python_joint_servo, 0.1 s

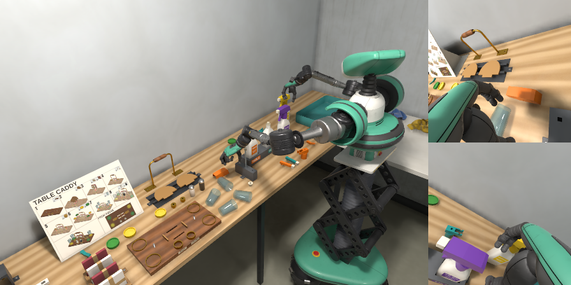R joints 68 38 -51 108 42 -98 58, 534 -136 298, 1 1 -100, 99 -14 1, 48, tips 15 13 124, 23 77 126, 6 77 125, -10 42 59, -22 40 54. L joints 105 75 -122 105 50 -61 86, 495 427 128, -2 -3 -100, -76 -65 3, 63, tips 15 -8 125, 24 -86 126, 7 -86 125, -10 -41 66, -22 -39 60. Torso joints 316. Base. Camera -483 1370 1100, 65 -55 -52, -68 -73 -7
right.servo_j([1.187, 0.665, -0.892, 1.894, 0.737, -1.716, 1.005])
right.gripper.move(0.048)
right.move_thumb(0.015, 0.013, 0.124)
right.move_index(0.023, 0.077, 0.126)
right.move_middle(0.006, 0.077, 0.125)
right.move_ring(-0.010, 0.042, 0.059)
right.move_little(-0.022, 0.040, 0.054)
left.servo_j([1.828, 1.316, -2.121, 1.825, 0.870, -1.066, 1.505])
left.gripper.move(0.063)
left.move_thumb(0.015, -0.008, 0.125)
left.move_index(0.024, -0.086, 0.126)
left.move_middle(0.007, -0.086, 0.125)
left.move_ring(-0.010, -0.041, 0.066)
left.move_little(-0.022, -0.039, 0.060)
torso.move(0.316)
base.move(0.000, 0.000, 0.000)

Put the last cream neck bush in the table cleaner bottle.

right.servo_j([1.138, 0.754, -0.887, 1.948, 0.724, -1.726, 1.082])
right.gripper.move(0.056)
right.move_thumb(0.015, 0.011, 0.124)
right.move_index(0.023, 0.082, 0.126)
right.move_middle(0.006, 0.082, 0.125)
right.move_ring(-0.009, 0.039, 0.063)
right.move_little(-0.021, 0.040, 0.057)
left.servo_j([1.812, 1.433, -2.124, 2.054, 0.754, -1.249, 1.727])
left.gripper.move(0.064)
left.move_thumb(0.015, -0.007, 0.125)
left.move_little(-0.021, -0.039, 0.060)
